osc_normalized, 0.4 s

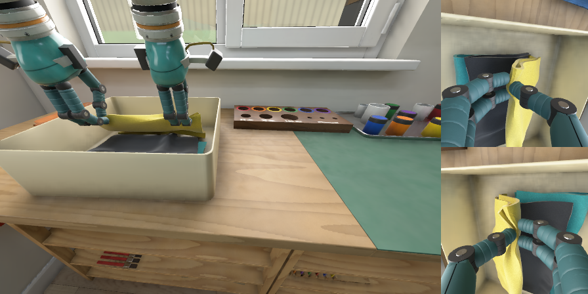R 505 81 96, 34 0 -94, -94 -1 -34, 0, tips 0 -6 142, 12 12 146, -12 11 145. L 507 263 97, 34 0 -94, 94 -1 34, 0, tips 0 2 141, 12 -13 144, -12 -12 145. Base. Head 0 33. Camera 197 0 215, 84 0 -55, 0 -100 0

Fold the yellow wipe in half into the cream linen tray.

[-0.131, 0.001, -0.112, 0.000, 0.000, 0.000, 1.00, 0.000, 0.000, 0.000, 0.000, 0.000, 0.000, 0.000, 0.000, 0.000, -0.131, 0.004, -0.111, 0.000, 0.000, 0.000, 1.00, 0.000, 0.000, 0.000, 0.000, 0.000, 0.000, 0.000, 0.000, 0.000, 0.000, 0.000, 0.000, 0.000, 0.000]
